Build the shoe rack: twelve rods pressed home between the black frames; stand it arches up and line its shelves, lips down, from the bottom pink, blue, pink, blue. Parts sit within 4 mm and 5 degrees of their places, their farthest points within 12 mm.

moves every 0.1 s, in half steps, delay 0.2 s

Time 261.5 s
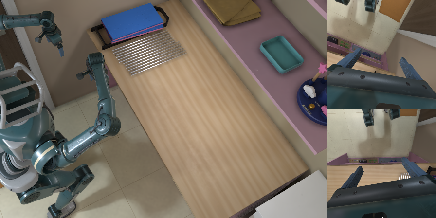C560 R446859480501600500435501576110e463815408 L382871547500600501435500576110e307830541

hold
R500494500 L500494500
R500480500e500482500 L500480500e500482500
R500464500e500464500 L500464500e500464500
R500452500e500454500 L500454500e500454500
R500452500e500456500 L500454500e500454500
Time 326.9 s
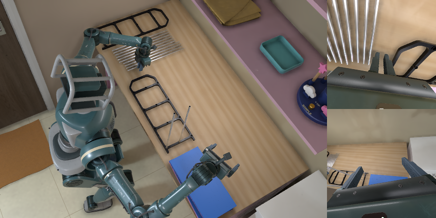C560 R584822382559557557570500429110e502840323 L493926558485598492549500413013e426871569

L481510534500502500500
L485516527
L492520515
L499520506
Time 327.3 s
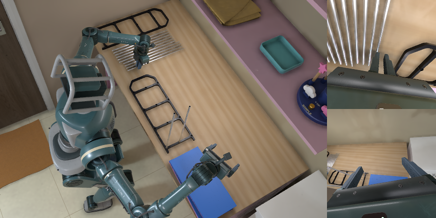C560 R584822382559557557570500429110e502840323 L490928563485598492548500412013e423869569

L500516500
L500510498
hold
hold
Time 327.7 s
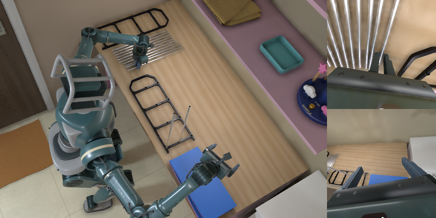C560 R584822382559557557570500429110e502840323 L489931565485598492548500412013e423870569

L500504500500500500487
hold
hold
hold
L500502498
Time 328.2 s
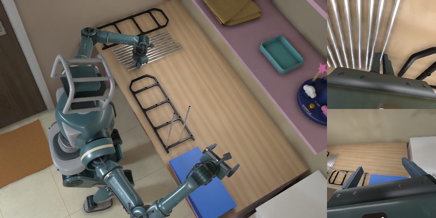C560 R584822382559557557570500429110e502840323 L489931566485599492548500412008e422870569

L500496498
L503486497
L513468491499504496500
L528456478497508489500
L554460458493516480500
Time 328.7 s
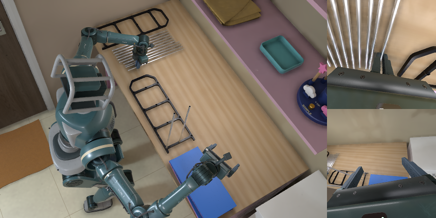C560 R584822382559557557570500429110e502840323 L490930565485598492548500412007e423869569

L580470438489524470500
L600472424486530464500
L608470416484534459500
L613466411484534457500
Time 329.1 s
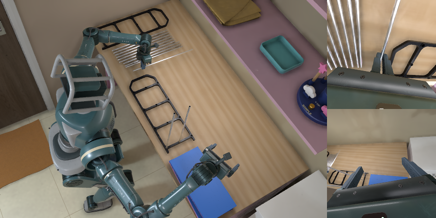C560 R584822382559557557570500429110e502840323 L502922555500599487534488407007e429872569

L613466411484534457500
L613466411484534457500
L611464410485534455500
L610464408485534455500
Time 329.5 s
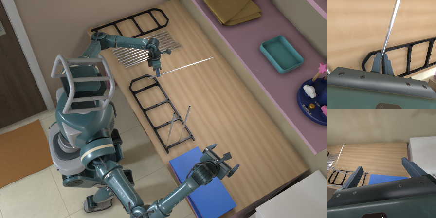C560 R584822382559557557570500429110e502840323 L526915536524593472503470405007e441877564

L608466407484536457500
L601468402483536454500
L591472393482538450500
L569482383482540448500
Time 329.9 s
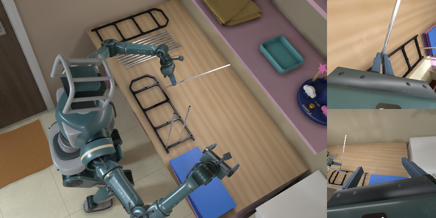C560 R584822382559557557570500429110e502840323 L549908517541578453468463412007e456883555

L548490374482540450500
L523502368480540450500
L503510365480540450500
L489514371481538452500
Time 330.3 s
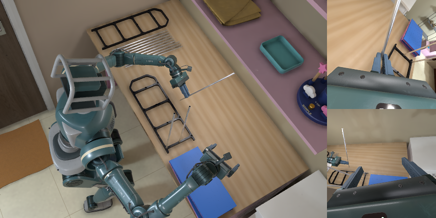C560 R584822382559557557570500429110e502840323 L561904495548556433437469429007e463889547

L483514380484534457500
L482514401488528464500
L485512422491524471500
L488508448493516480500
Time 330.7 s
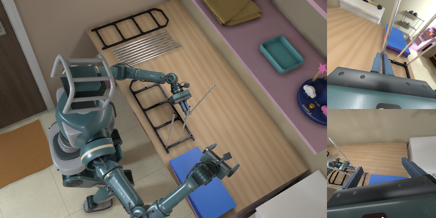C560 R584822382559557557570500429110e502840323 L560906465541526413411490456007e465904529

L492504467495510488500
L497502487
hold
hold
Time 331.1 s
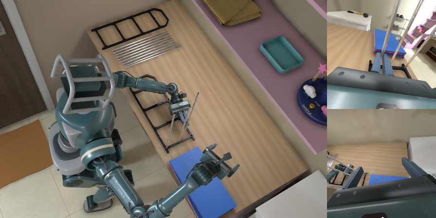C560 R584822382559557557570500429110e502840323 L558908455534517408406499465007e466906524

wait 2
L509500496
L523502489
L539506483
L547510479
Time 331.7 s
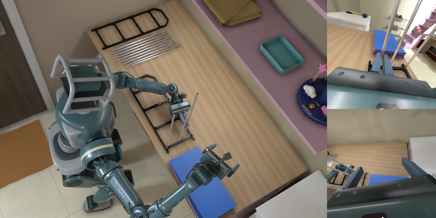C560 R584822382559557557570500429110e502840323 L558908455534517408406500466007e467906523

L535514484
L518518492
L506522500
L502522500
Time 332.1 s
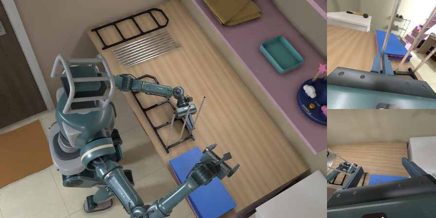C560 R584822381559557557570500429110e502840323 L567910451533517407406499466007e475902516

L500518500
L500516502502500500500
L500516502
hold
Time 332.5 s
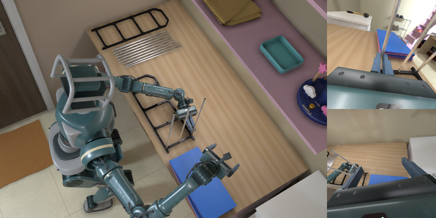C560 R584822382559557557570499429110e502840323 L567913450534516407406500466007e475902514

hold
hold
L500518502
L500526502
L500530502
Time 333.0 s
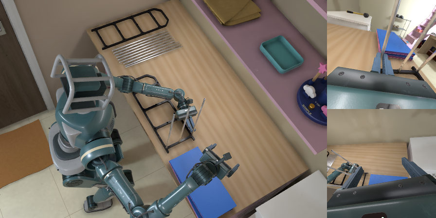C560 R584822382559557557570500429110e502840323 L567914450534516407406500466007e475903514

L500530502
L500528502
L500526502
L500516502
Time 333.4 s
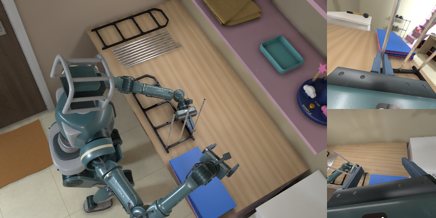C560 R584822382559557557570499429110e502840323 L567915450533515407406500466007e475903513

L500506502
L500502502
hold
hold
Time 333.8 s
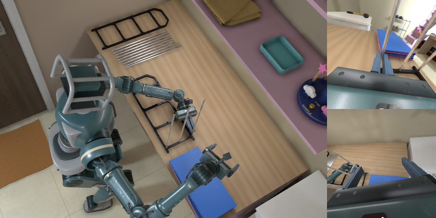C560 R584822382559557557570500429110e502840323 L567915450534516407406500466007e475903514

hold
L500502500502500500510
L500502500502500500506
hold
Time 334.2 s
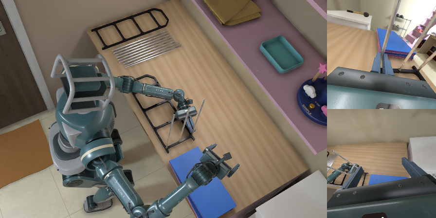C560 R584822382559557557570500429110e502840323 L567915451534516407406500466007e475903514

hold
hold
L499500506
L496500516
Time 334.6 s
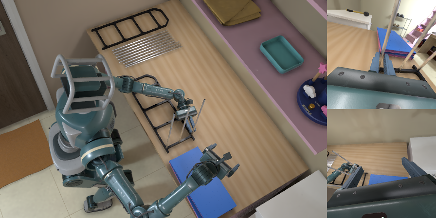C560 R584822382559557557570500429110e502840323 L567915451534517407406500466013e475903514

L486500538
L479498561501498502500
L473492584505488514500
L471486600508480525500e448502578
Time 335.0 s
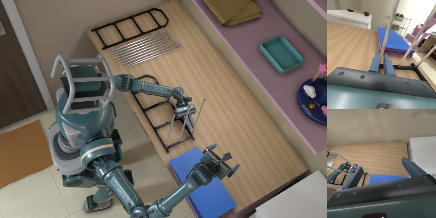C560 R584822382559557557570500429110e502840323 L565915458534518408406499465013e472904520

L467482613512474534500e443490589
L465480623513470538500
L462480629515466541500
L457480629514466543500
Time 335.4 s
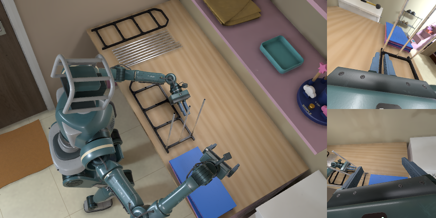C560 R584822382559557557570500429110e502840323 L559912478543532415414486451013e463903533

L451484630515464545500
L445492628515462547500
L434502622516460549500
L426510615518460550500
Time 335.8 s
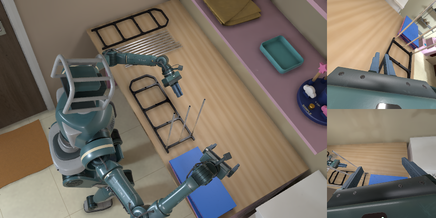C560 R584822382559557557570500429110e502840323 L548909509549559436441468426013e448890556

L420518606518460550500
L414524598518460552500
L408532588518460552500
L403534581518460552500
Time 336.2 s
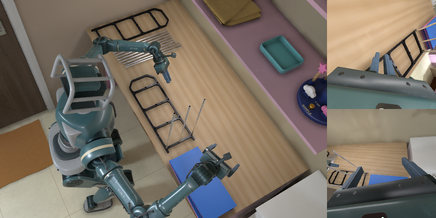C560 R584822382559557557570500429110e502840323 L531912532539583459479464409013e436879565

L400538576518460552500
L401538574518460550500
L402538570517460548500
L407534565515464545500
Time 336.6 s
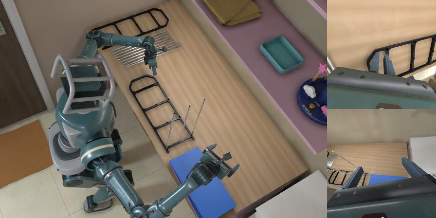C560 R584822382559557557570500429110e502840323 L510919549514597479519477404013e428872568

L422526555513470538500
L440520543511476532500
L460514529507484520500
L475508516505490514500
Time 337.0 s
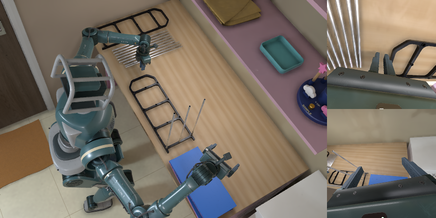C560 R584822382559557557570500429110e502840323 L494925560490599490544495410013e424870569

L488504507
hold
hold
hold
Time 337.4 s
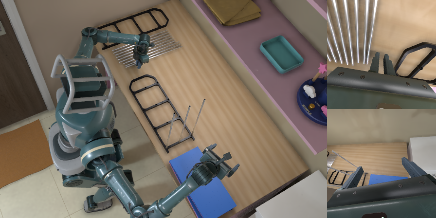C560 R584822382559557557570500429110e502840323 L490926563485598491548500413013e423870569

hold
L496500507
L490502516
L482506531500502500500
L478510538
L482516532
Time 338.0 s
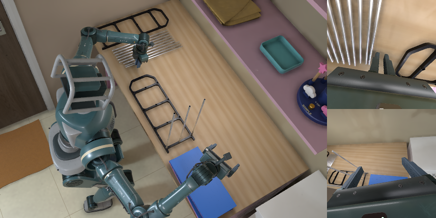C560 R584822382559557557570500429110e502840323 L488927566485598491548500412013e421869570

L489520518
L496520507502502500500
L499518504
L500520500
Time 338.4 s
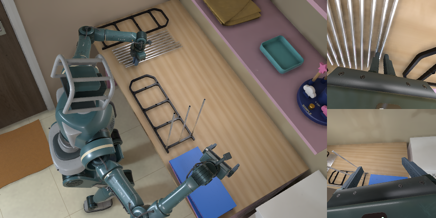C560 R584822382559557557570500429110e502840323 L486929571485598492547500412013e419868570

hold
hold
L500510498
L501504496
L502498492
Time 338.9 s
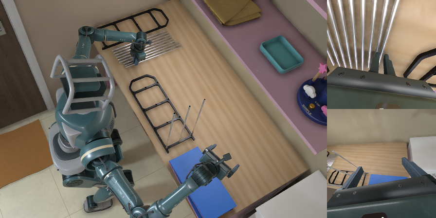C560 R584822381559557557570500429110e502840323 L486930571485599493547501412013e420868570

L505494489
L505498489
L504506491
L504508491
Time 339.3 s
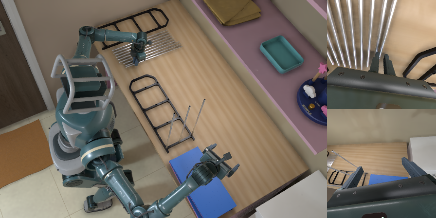C560 R584822382559557557570500429110e502840323 L486929569484598493547501412013e420869570

L507504487
L510504486
L508502484
L508494484
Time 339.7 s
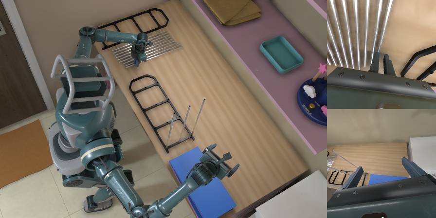C560 R584822382559557557570500429110e502840323 L487929567485599492547501412013e421870570

L508484484
L511480482
L511486482
L507494487
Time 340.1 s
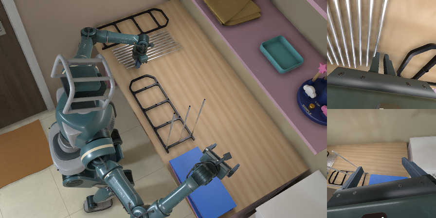C560 R584822382559557557570500429110e502840323 L489927564484598492547501412013e423870569

hold
hold
hold
hold
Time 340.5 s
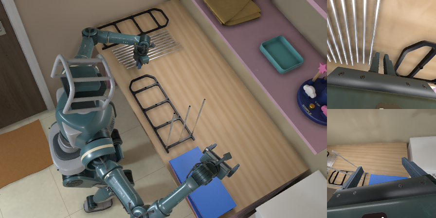C560 R584822382559557557570500429110e502840323 L490926562485598492547500411013e424870569

hold
hold
L498500501
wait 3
L496502507
L492504516
L486506530
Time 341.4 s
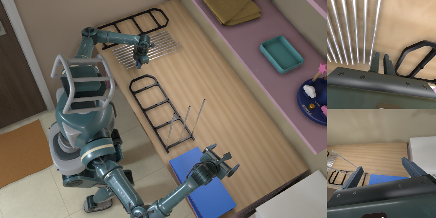C560 R584822382559557557570500429110e502840323 L490926562485598492547500412013e423870569

L483510535
L487516528
L493522513500502500500
L500522502
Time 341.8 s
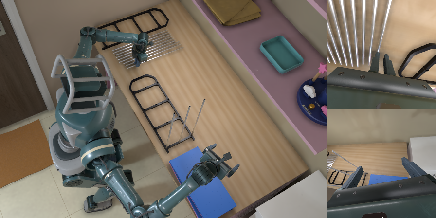C560 R584822382559557557570500429110e502840323 L488927567484598492547500411013e421869570

L500516500
L500508500
hold
hold
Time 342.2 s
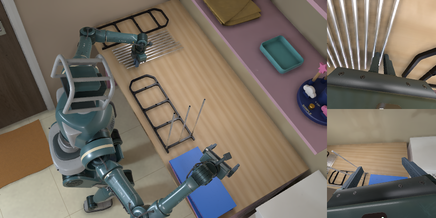C560 R584822382559557557570500429110e502840323 L487931569484598492546500411013e421870569

L500504502500500500487
hold
hold
hold
L500502498
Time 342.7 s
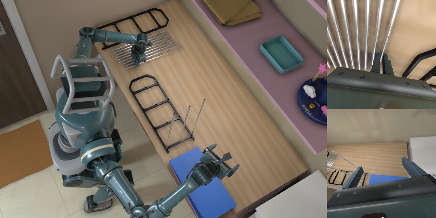C560 R584822381559557557570500429110e502840323 L487931569485599492546500411007e420870570

L500498498
L500488498
L506470493499502498500
L517456484496506491500
L536458462491516479500
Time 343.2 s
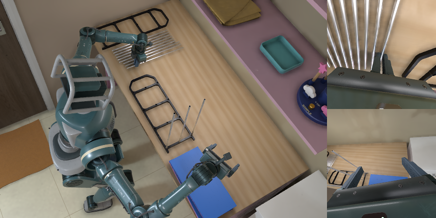C560 R584822382559557557570500429110e502840323 L487930569485598492546500411007e420869570

L556468440487526470500
L573470421485532461500
L584468410483536454500
L588464405479538451500
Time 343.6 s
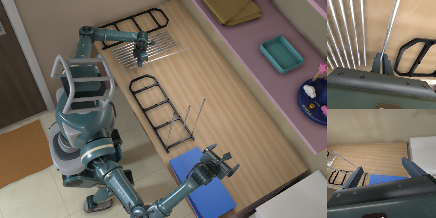C560 R584822382559557557570500429110e502840323 L496922559500599486532487406007e421869570

L588462405479540451500
L586460404481540452500
L584460402481540452500
L577462400479538451500
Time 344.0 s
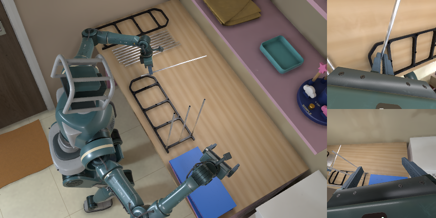C560 R584822382559557557570500429110e502840323 L514914539526591469497468405007e427874568

L565466399479538451500
L544472398481538452500
L523480392481540452500
L497488388479540451500
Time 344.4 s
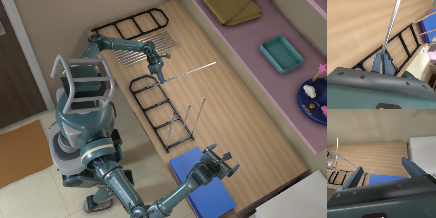C560 R584822382559557557570500429110e502840323 L528907521542575449463463415007e433880565

L475496385479540451500
L453504385481538454500
L436510387482536456500
L427514395484534459500
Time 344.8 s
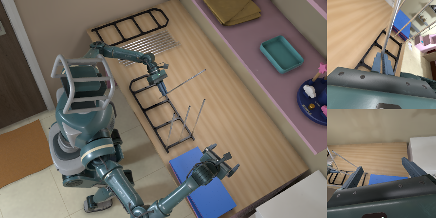C560 R584822382559557557570500429110e502840323 L528904497546550427429471436007e433890560

L431514404486530464500
L441512421489526470500
L454510437491520477500
L468508457494514484500
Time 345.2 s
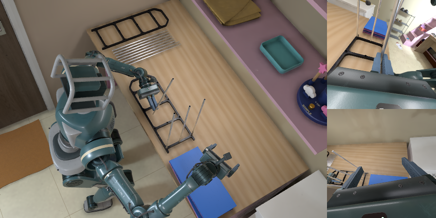C560 R584822382559557557570500429110e502840323 L513907473537525411409491460007e424904551

L480504474496510491500
L490502489
hold
L500500500500500500500
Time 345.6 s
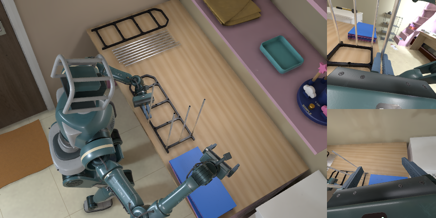C560 R584822382559557557570500429110e502840323 L507908465530518406405500469007e422907548

hold
hold
L512502495
L524502487
L538504479
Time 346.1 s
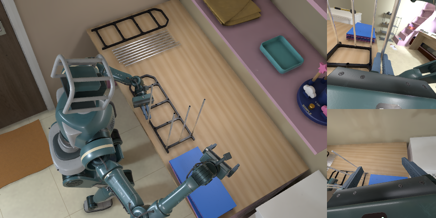C560 R584822382559557557570500429110e502840323 L508908465530518406405500469007e423907547

L547508477
L538514481
L519520488
L507522498
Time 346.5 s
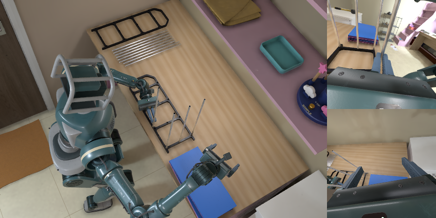C560 R584822382559557557570500429110e502840323 L516910460530517406405499469007e432910543

L502522500
L500518500
L500516500
hold
